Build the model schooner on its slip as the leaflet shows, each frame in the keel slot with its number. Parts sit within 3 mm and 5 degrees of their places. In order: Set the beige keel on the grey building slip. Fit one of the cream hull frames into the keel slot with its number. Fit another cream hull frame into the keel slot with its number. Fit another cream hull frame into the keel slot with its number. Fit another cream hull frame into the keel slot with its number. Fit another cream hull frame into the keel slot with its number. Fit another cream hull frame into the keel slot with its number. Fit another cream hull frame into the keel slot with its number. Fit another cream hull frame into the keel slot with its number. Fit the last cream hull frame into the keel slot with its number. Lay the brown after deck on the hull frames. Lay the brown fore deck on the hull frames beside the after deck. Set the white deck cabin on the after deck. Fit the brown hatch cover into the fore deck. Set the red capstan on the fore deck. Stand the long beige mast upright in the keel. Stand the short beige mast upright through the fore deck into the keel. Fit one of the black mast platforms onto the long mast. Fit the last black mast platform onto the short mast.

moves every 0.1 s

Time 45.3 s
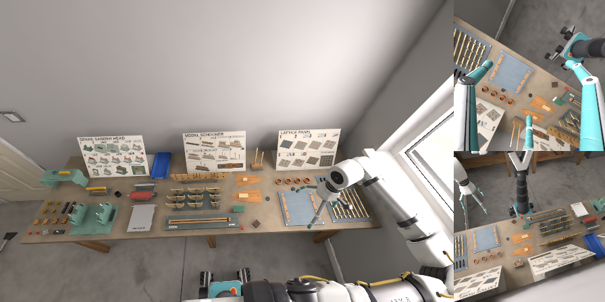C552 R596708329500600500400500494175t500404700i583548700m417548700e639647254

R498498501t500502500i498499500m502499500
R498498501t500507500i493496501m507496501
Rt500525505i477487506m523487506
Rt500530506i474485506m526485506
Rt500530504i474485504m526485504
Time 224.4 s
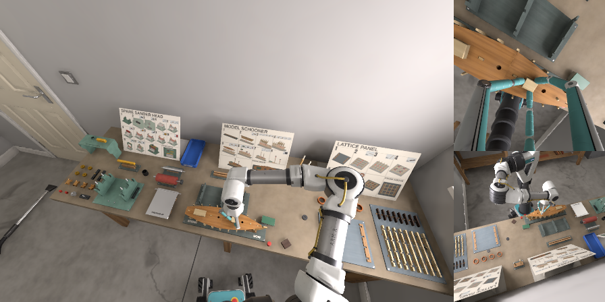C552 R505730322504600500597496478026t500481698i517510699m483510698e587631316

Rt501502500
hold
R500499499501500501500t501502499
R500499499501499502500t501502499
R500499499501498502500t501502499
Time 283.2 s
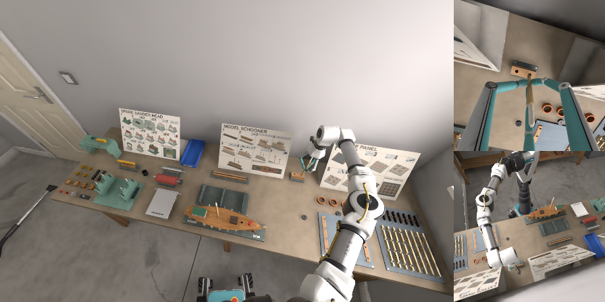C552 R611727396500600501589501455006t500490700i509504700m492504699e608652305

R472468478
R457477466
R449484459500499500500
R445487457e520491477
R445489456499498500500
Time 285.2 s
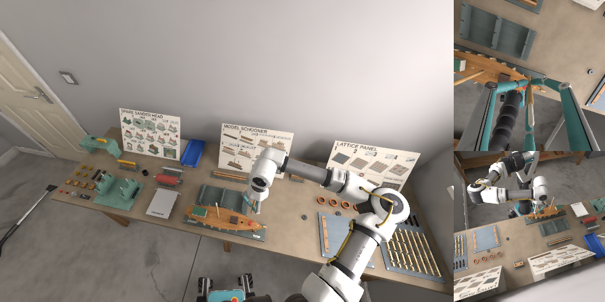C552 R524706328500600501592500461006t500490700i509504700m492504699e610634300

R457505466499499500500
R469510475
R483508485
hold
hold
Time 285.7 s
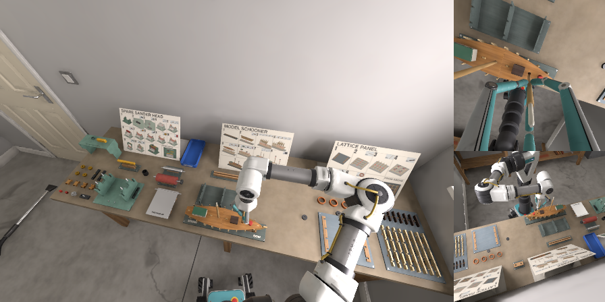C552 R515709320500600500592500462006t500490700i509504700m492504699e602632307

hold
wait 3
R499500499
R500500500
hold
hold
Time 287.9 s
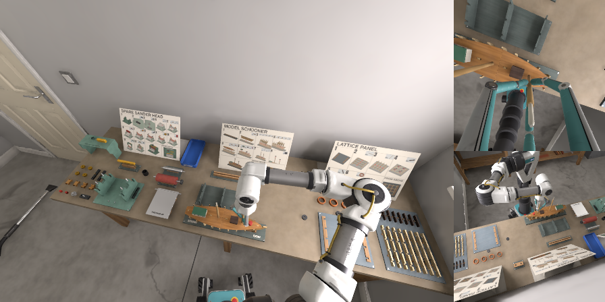C552 R515715320501600504593501463006t500490700i509504700m492504699e602634307

hold
hold
R499505498
R499511498
R499516498
R499517499501500499500e500506502
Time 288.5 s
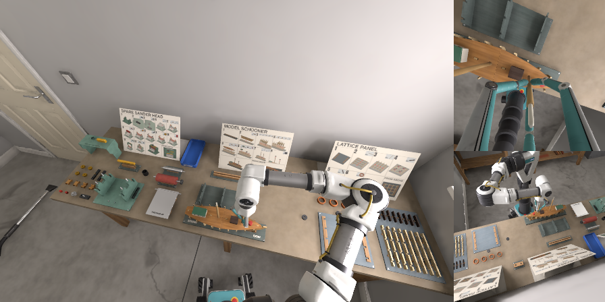C552 R515718320501600503593500463006t500490700i509504700m492504699e602636308

R499514499e501504501
R498510499e500503501
R499506499
hold
hold
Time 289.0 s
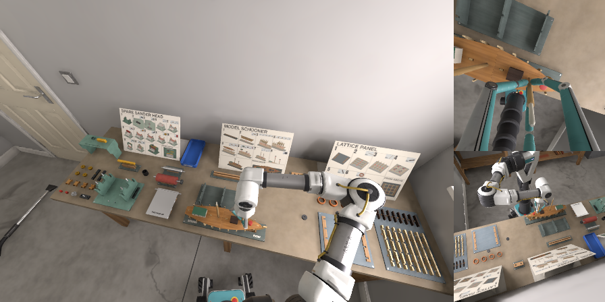C552 R515723320502600504593500463006t500490700i509504700m492504699e601637309

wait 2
R499498499t500501500i499500500m501500500
Rt500501500m501500500
Rt500499500i501500500m499500500
Ri501500500m499500500
Rt500498500i502501500m498501500
Rt500497500m498501500
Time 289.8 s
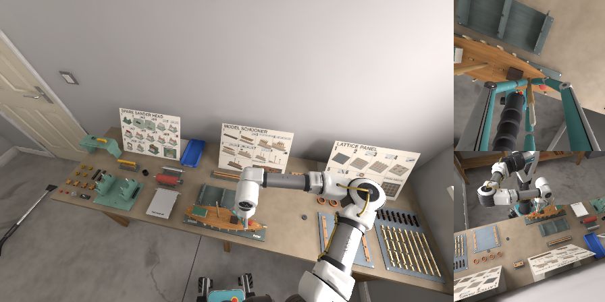C552 R515723320502600504593500463011t500488700i511506701m490505700e601637309

Rt500494500i505503500m495503500
Rt500493500i506504499m494504500
hold
hold
hold
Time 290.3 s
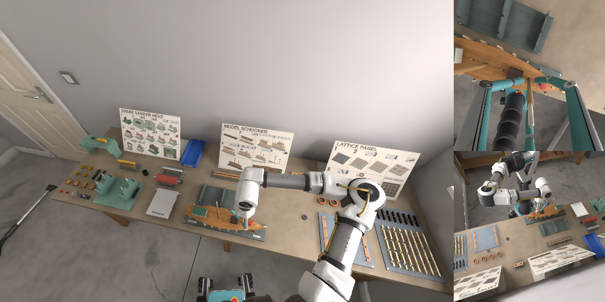C552 R515723320502600504593500463026t500481700i517510700m484509700e601637309

hold
R499476499m499501500
R499452499t500494500i505503500m494503500
R499434499t500493500m494504500e504473487
R500431498500500500500i504503500e505473486
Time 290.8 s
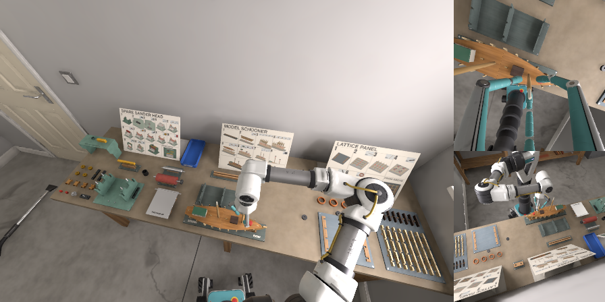C552 R515708320501600505593500463038t500474700i522512700m478513700e602632307

R507434499e511476482
R518443501499501500500e518484478
R535469504e531501473
R548498507499502500500e541518469
R557521509e547530465
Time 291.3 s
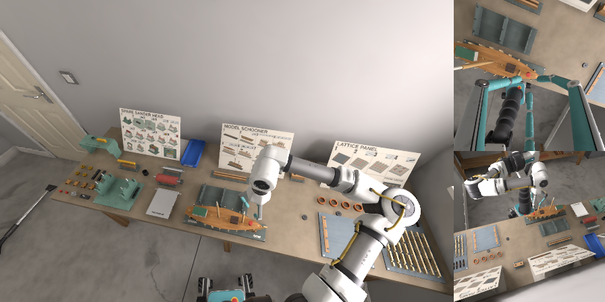C552 R528693322501600504592501461040t500474700i522513700m477514700e610627298

R559531508499502500500e547535462
R559534508e543535460
R558535508e539533458
R558535508500501499500e533530458
R558536508499502499500
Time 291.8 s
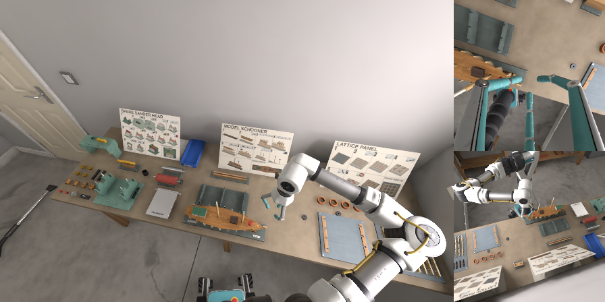C552 R550706326500600503591501460040t500474700i522513700m477514700e627641281

R558535508
R558535508500502500500
R558535508500502500500
R558535508
R558535509500502499500
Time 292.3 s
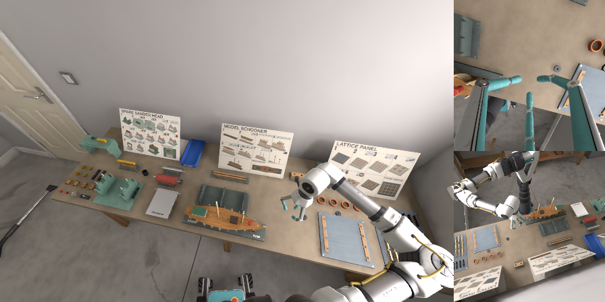C552 R577723331500600501590501457040t500474700i522513700m477514700e636652265

R558535509
R557536508500502500500
R555537507
R544541506500501500500
R530542504500501499500
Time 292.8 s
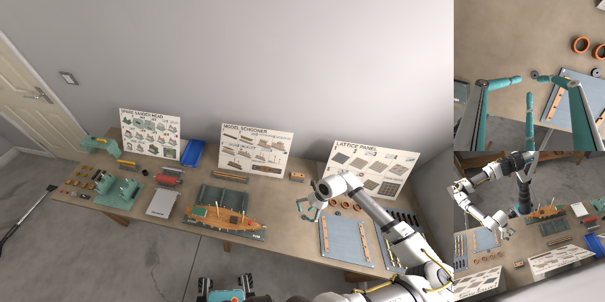C552 R599740334499600500589501455040t500474700i522513700m477514700e639658255

R515531502500501499500
R506516500
hold
hold
hold
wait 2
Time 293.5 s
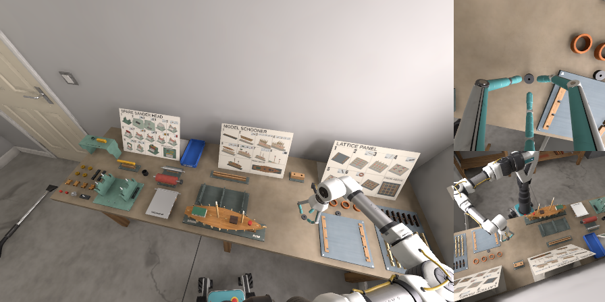C552 R602746335500600501589500454040t500474700i522513700m477514700e639659254

hold
R499510499
R498522500
R499527499
R499523500
R499514499
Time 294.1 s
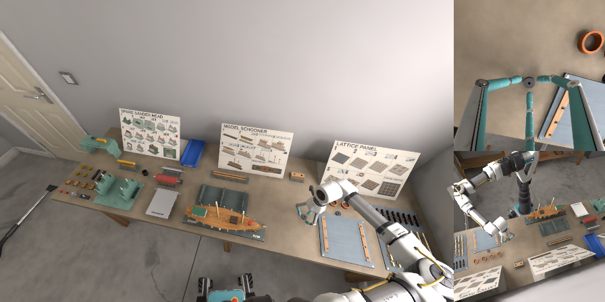C552 R602754335500600500589500454040t500474700i522513700m477514700e639660256

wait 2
Rm500499500
Rt500500499
hold
Rt500507500i495497500m505496500
Rt500511500i490494500m510494500
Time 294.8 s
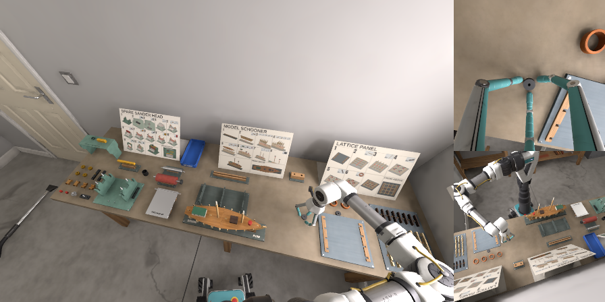C552 R602756335500600500589500454033t500478699i520512700m479512699e639660257

Rt500501500i497498500m503498500
Rt500505499i491495498m508495498
Rt500509497i487492496m513492496
Rt500512496i486491495m514492495
Rt500510497
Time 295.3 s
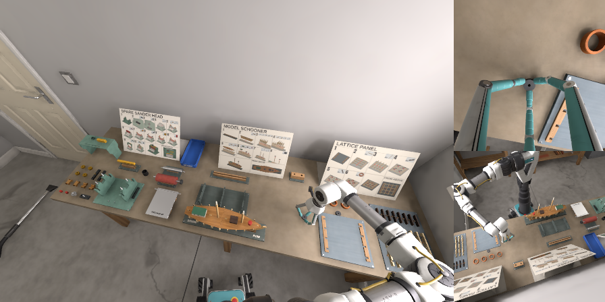C552 R602756335500600501589500454021t500483698i514508699m485509699e639660257

hold
hold
Ri487493496
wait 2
R499493499
R499487499
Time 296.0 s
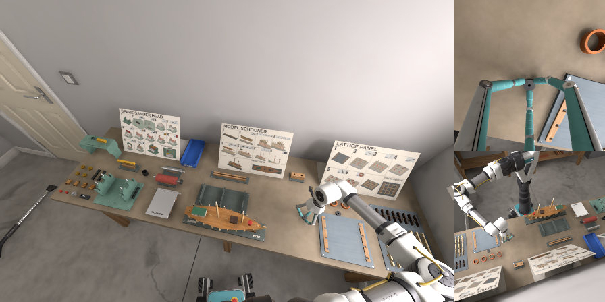C552 R602755335500600500589500454021t500483699i514508699m485509699e639660256

R499482499
R499481499
R499486499
Ri486494495m513492495
hold
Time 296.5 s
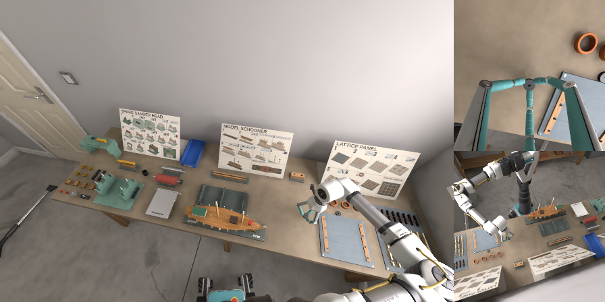C552 R602750335500600501589500454021t500483699i514509699m485509699e639660255

hold
hold
R486482498
R472467497e499492507
R457458497500499500500e498489513
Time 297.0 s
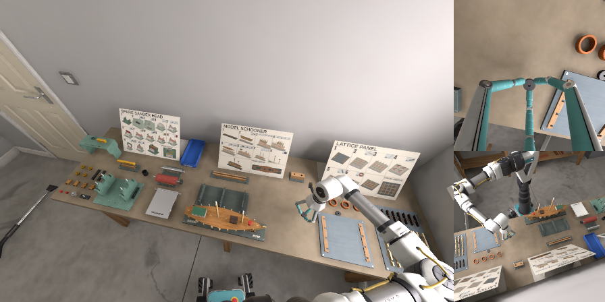C552 R597744335500600501589500454021t500483699i514509699m484509699e638659256

R449458495e495487519
R445460495
R444461495500499500500
R443461496500499500500
R443462495
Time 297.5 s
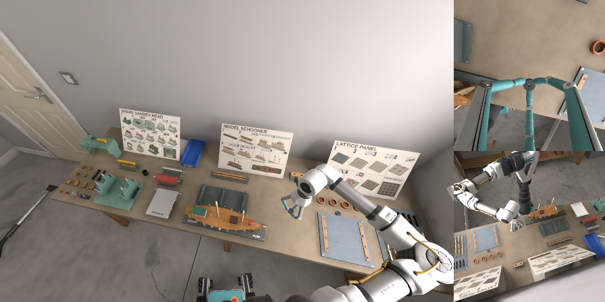C552 R574727333500600501590500456021t500483699i514509699m484509699e635653267

R443462495499498500500e483480534
R443461496e481479536
R444461495e479477535
R443461495500499500500e475476536
R444462495e474475534
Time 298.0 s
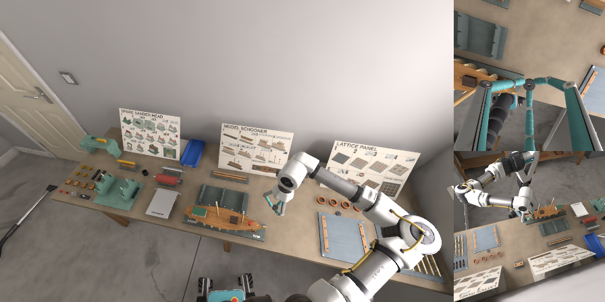C552 R551711331501600501590500457021t500483699i514509699m484509699e626643283

R443462495500499501500e470475534
R443461496500499501500e467474533
R443462495e465473531
R443462495500499500500
R443462495500498500500
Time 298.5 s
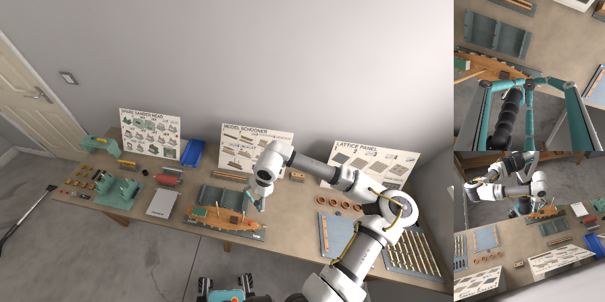C552 R527696330500600501591500459021t500483699i514509699m484509699e611631298

R443461495t500508498m514493496
R443461495
R444462495500499501500e455473519
R444462495
R444462495500499500500
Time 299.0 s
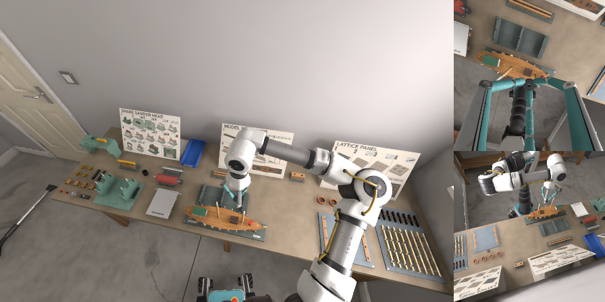C552 R504680328500600500592500460021t500483699i514509699m484509699e592619308

R444464495500499500500
R449475496500498500500
R458487496
R473496497
hold
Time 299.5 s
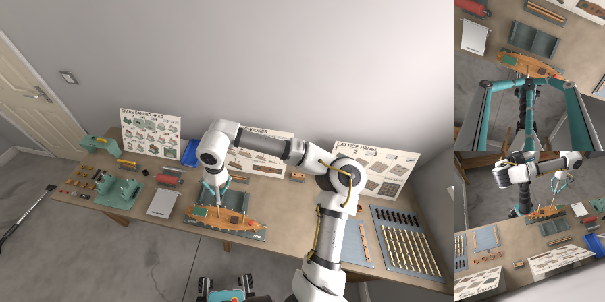C552 R487672327501600500592499462021t500483699i514509699m484509699e574612312

Ri486494495m515492495
hold
hold
hold
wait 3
R498510499
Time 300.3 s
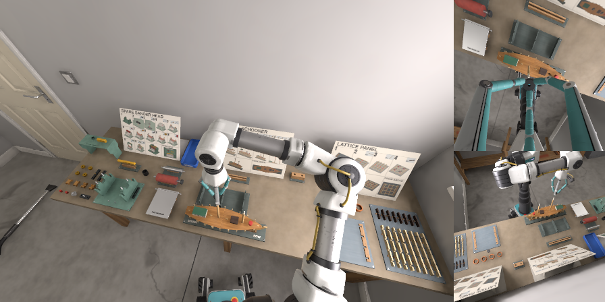C552 R487672327500600500592500462021t500483699i514509699m485509699e573612313

R498520499e504508503
R498527499e505510504
R498527499
R498522498
R499517498
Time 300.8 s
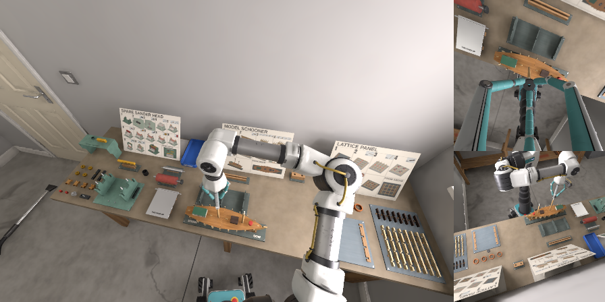C552 R486683327500600500592500462021t500483699i514509699m485509699e574615314

R499512499500500501500
R499508499
hold
hold
R499500498
hold
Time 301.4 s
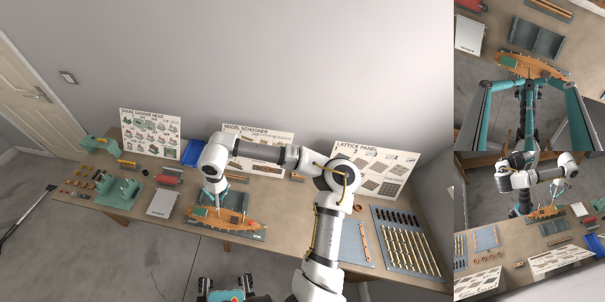C552 R486685327499600500592501462021t500483699i514509699m485509699e575617315

hold
hold
hold
Rm516493494
hold
hold
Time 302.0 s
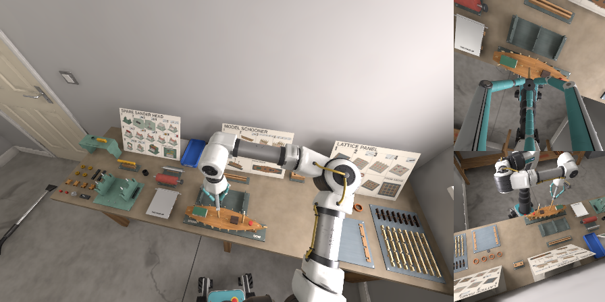C552 R487686327499600500592501462021t500483699i514509699m485509699e575617315

R498507499
R498514499
R499518499
R499516499
R499511498
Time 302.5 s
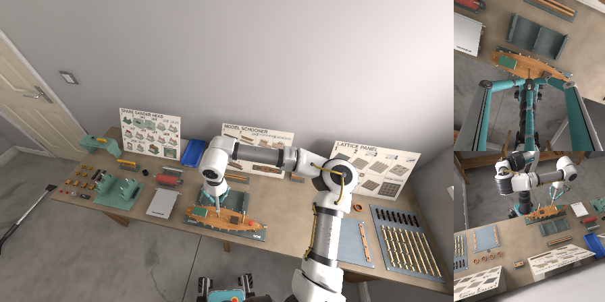C552 R486691327500600500593500462021t500483699i514509699m485509699e575620316

hold
hold
hold
hold
R499498499t500505499i490496497m511494496
Rt500502500i496499499m504498499
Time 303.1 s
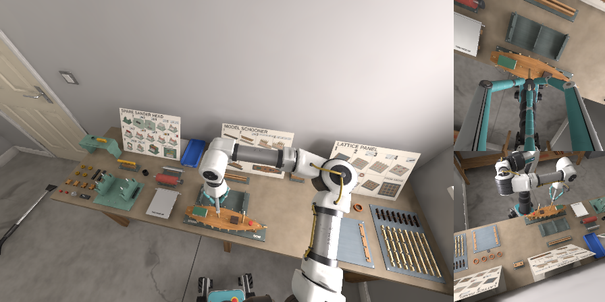C552 R486692327499600500592501462022t500482699i514509699m485509699e575620316

Rt500499500i501500500m500501500
R499498499i501501500m499501500
Rt500498500i501501500m499501500
Rt500498500i502501500m498501500
Rt500494500i505503500m495502500
